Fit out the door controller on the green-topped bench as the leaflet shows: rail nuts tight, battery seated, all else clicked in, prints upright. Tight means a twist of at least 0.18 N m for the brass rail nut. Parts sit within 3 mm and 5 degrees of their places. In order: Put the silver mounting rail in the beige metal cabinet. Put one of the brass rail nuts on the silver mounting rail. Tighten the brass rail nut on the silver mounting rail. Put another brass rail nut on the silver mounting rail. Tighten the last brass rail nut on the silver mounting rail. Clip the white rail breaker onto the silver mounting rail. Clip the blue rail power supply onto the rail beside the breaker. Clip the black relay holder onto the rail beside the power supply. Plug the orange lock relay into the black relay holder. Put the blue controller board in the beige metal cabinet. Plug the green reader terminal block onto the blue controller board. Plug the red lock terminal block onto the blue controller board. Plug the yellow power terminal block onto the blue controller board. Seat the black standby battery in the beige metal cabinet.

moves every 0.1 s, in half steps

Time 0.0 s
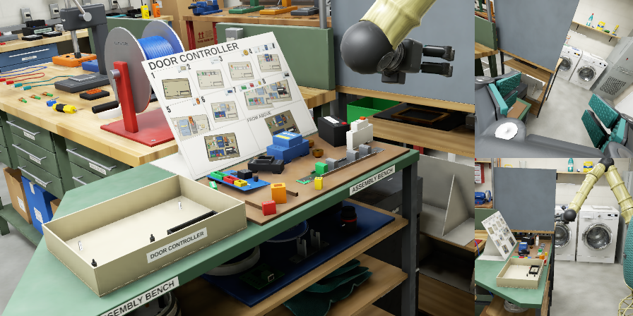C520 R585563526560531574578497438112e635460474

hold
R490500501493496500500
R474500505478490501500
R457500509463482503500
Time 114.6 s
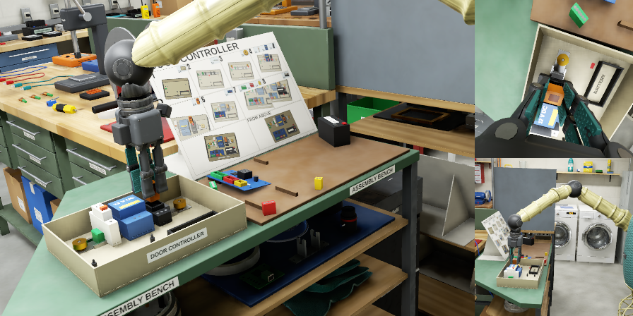C520 R449603502500600501562500422027e560502486

hold
hold
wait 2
R498504499
R498510499
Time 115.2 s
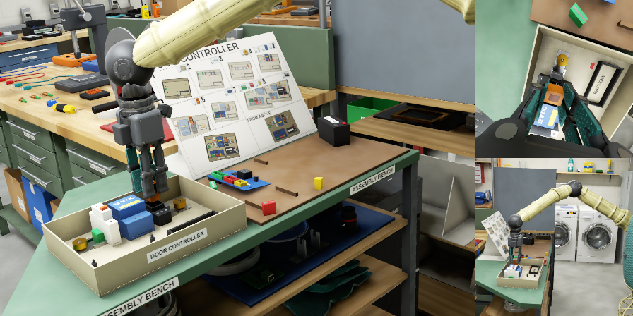C520 R450603502500600500562500422027e560502486

R501518498
R501520498
R500518500
R500514500
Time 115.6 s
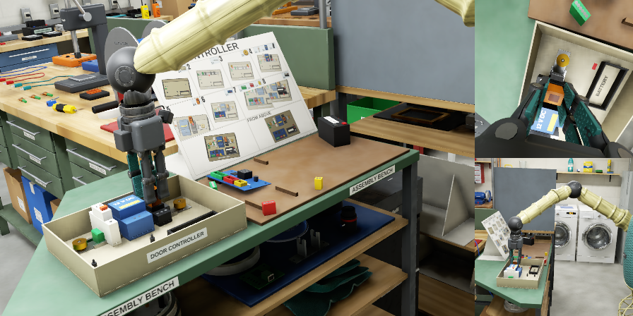C520 R450606502500600501562501422027e560503486

hold
hold
R500522500
R500530500
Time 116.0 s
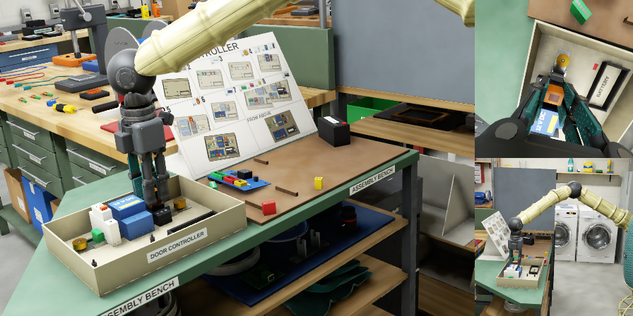C520 R450607502500600501562501422027e560504486

R498528499
hold
R500514500
R500508500
R500500500
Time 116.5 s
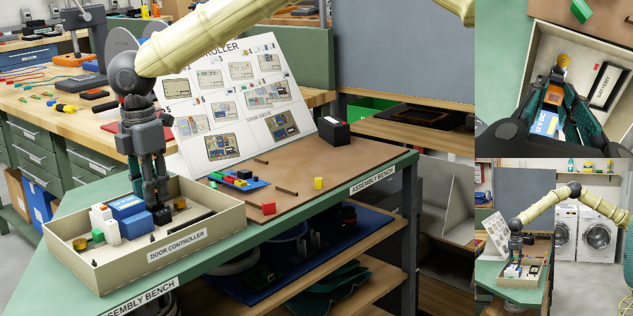C520 R450608502500600501562501422027e560504486

R500496500
R498494499
hold
hold
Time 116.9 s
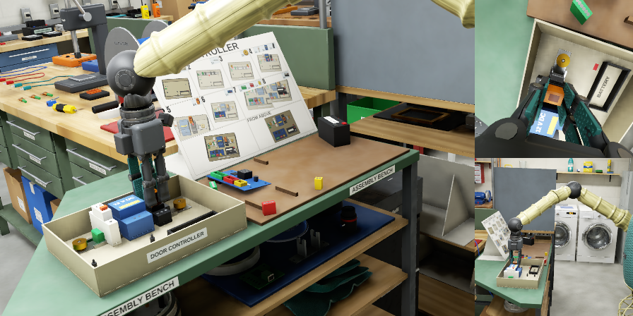C520 R450608502500600500562500422027e559504486

R500496500499500502513
hold
hold
hold
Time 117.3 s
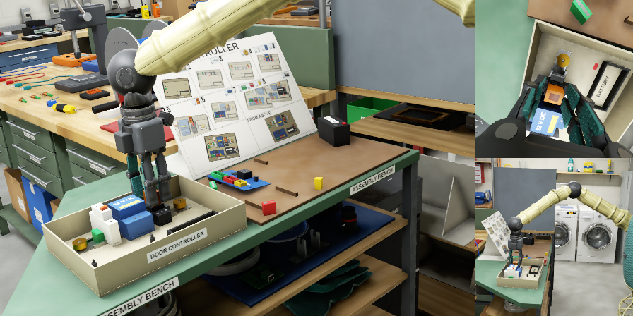C520 R450607502500600500562500422040e560504486

hold
hold
R502468501500502500500
R505440503502506504500e524468496
R523436524512526519500e558438498
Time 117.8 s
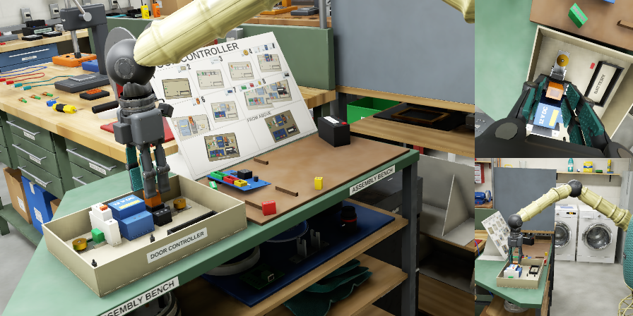C520 R450601502499600501561501421040e562500486

R546456547518548535497e585412492
R564472563515562544500e592404481
R573486569508572545500e578412469
R582498579497582536500e558432468
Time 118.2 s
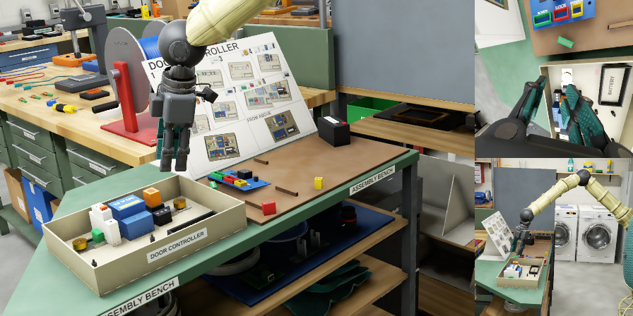C520 R462594515474595517517522404037e580481482

R590502586485588524500e541454479
R593508589474588507500e530484505
R589512584465584492497e519512526
R578516572462576478500e501534536
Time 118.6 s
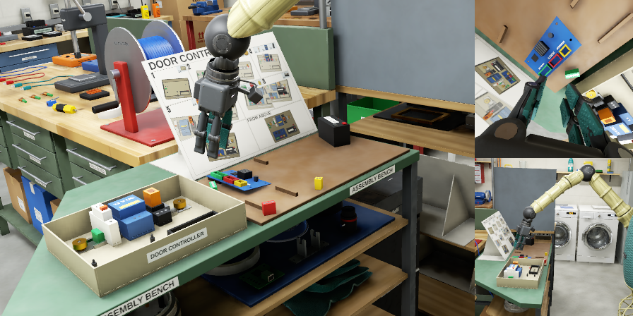C520 R480595531476595519460508409037e588477482

R563520558463564472500e484546537
R546528540471546475500e475546529
R527532524483528482500e473536521
R514522508493514489500e482522510
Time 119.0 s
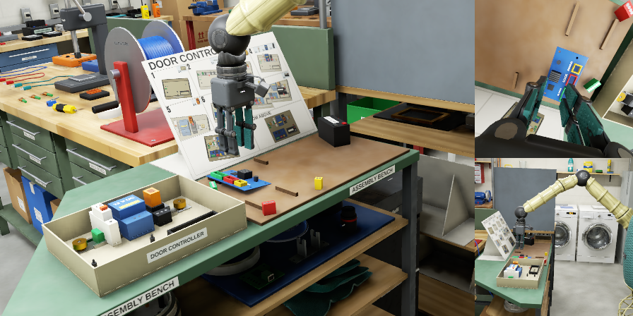C520 R493601543498600501425499434034e584485489

Re492508502
R499500497
hold
hold
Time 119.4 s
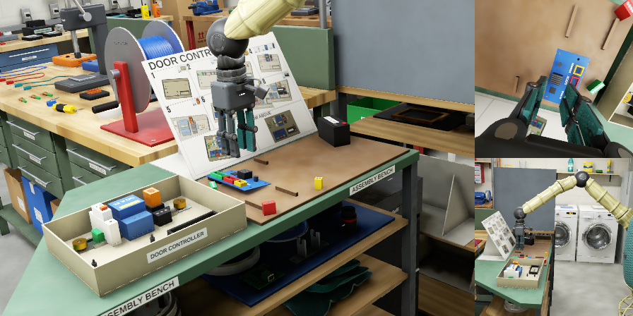C520 R493602543500600500423500436034e583486489

hold
R510524492491500511500
R518548486483500520500
R518560490485500517500
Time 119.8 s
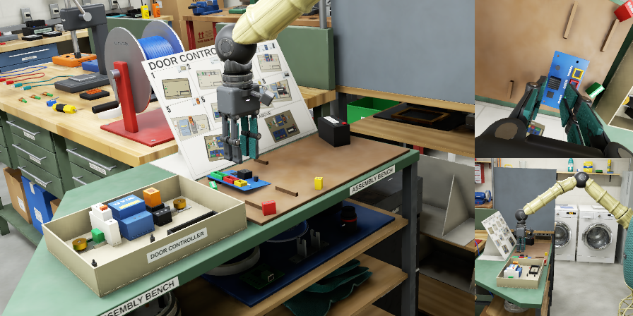C520 R494606542495600496424494436034e589489494

R504552493492500509500
R495530492
hold
R503500499
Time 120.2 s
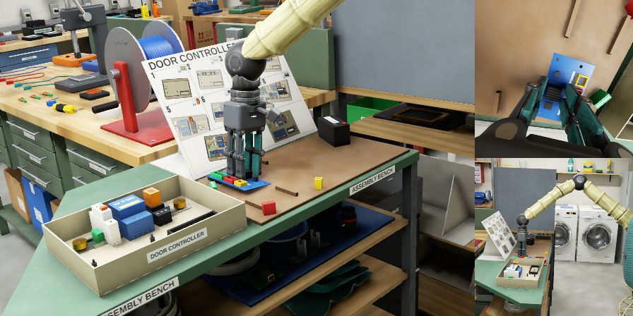C520 R495614540489599491424486436034e590492498

R502502501499500502466
hold
hold
hold
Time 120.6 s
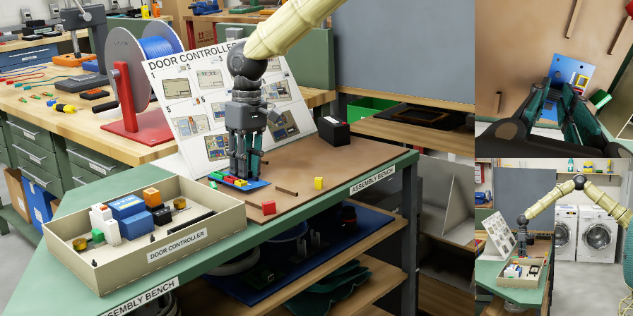C520 R495615541489599490424485436024e591493498

hold
hold
R498468499
R499436497
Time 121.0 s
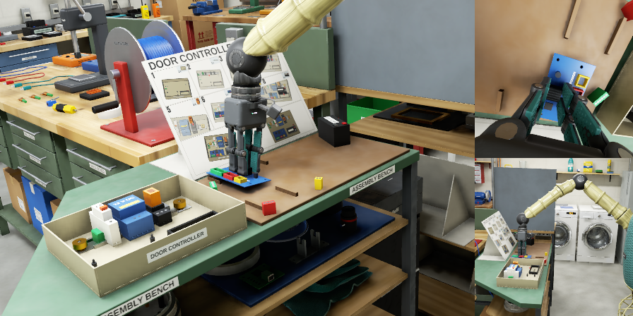C520 R495613541489599490424485436024e591492497

R495404492503496502500
R487394483510490506500e528446466
R465412455527474514500e521432447
R443438425545460523500e507420424
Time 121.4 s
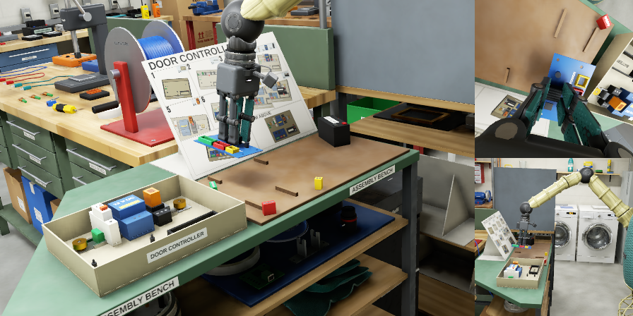C520 R490592534481598502435489425024e596480489

R430458405552450523500
R425466397549446519500
R423478396541444509500
R423486396534444502500
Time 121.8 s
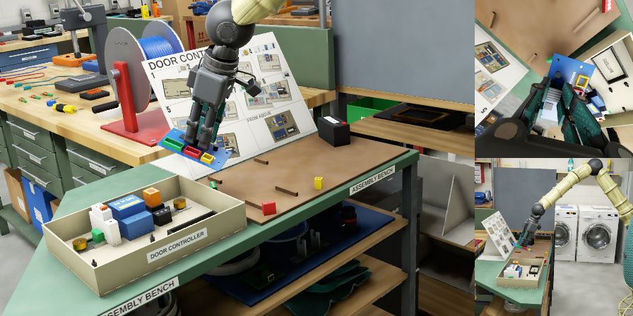C520 R474585513465591524470513405024e590466469

R423494393524442496500e460496466
R426498393516442489500e467516501
R426508395509442477500
R425520397503442469500
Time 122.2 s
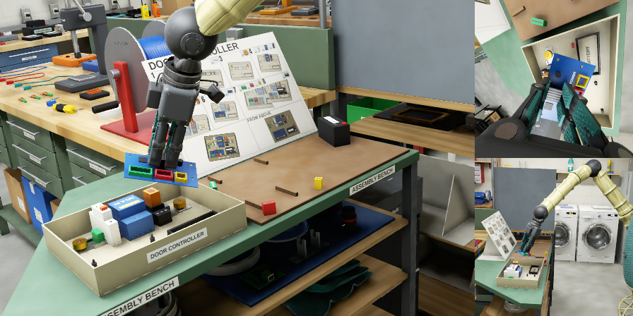C520 R460585493465592520509525404024e580468465

R427530398495442459500
R432538401489444453500
R442554412485450456500
R453568428484460464500
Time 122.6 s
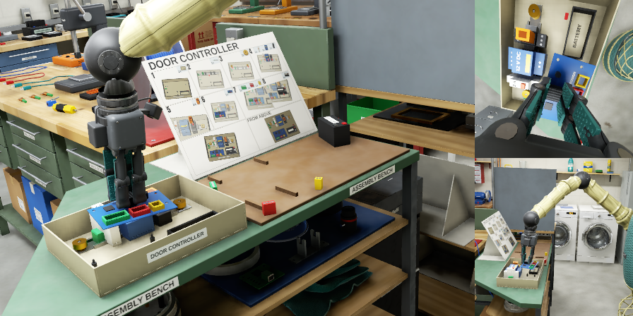C520 R445593472492600504553508416024e560487471

R471572459491476480500
R492564486e469546509
R501544498
R502526501
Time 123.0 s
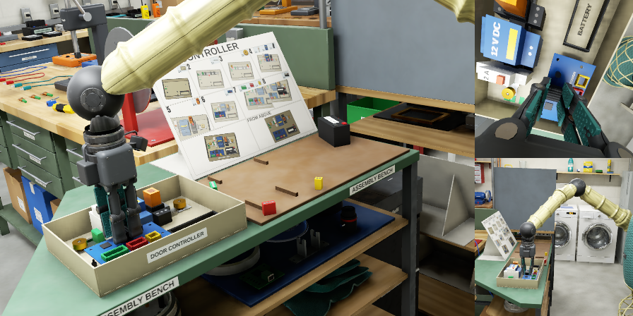C520 R442607466500600500562500422024e551498472

R500512500500500500500
hold
hold
hold
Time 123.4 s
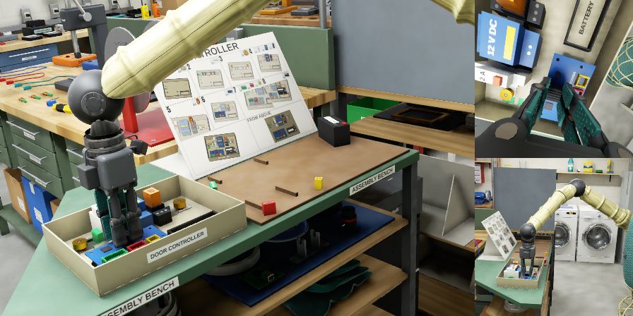C520 R442608466500600500563500422024e550499472

hold
R500502500
R499504502
R499510502
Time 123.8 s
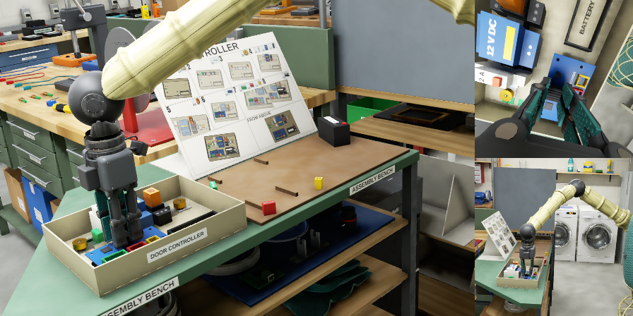C520 R442609467500600500563500422024e550499473

R500514500
R501516498
R500514500
R500508500
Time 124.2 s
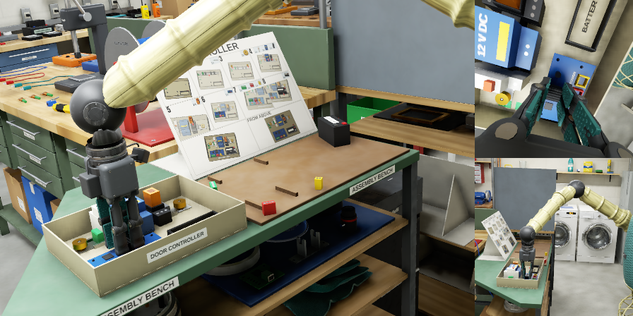C520 R442612467500600500563500422024e549501473

hold
hold
R501508498
R500516500500500500500
R500522500
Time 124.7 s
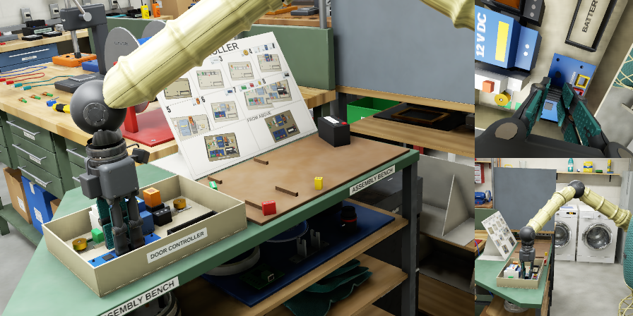C520 R442613467500600499562499422024e549501473

R500528500
hold
hold
R500518500
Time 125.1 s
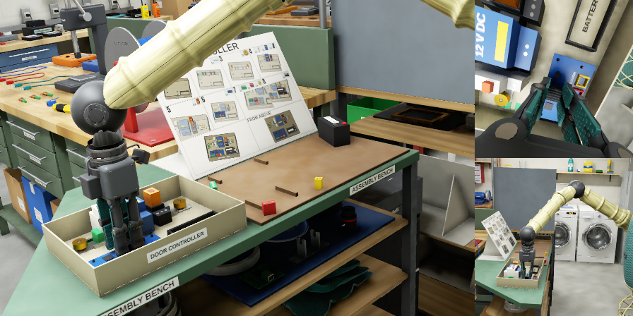C520 R442613467500600500562500422024e549501473

R500510500
R500502500
R500496500
R500494500
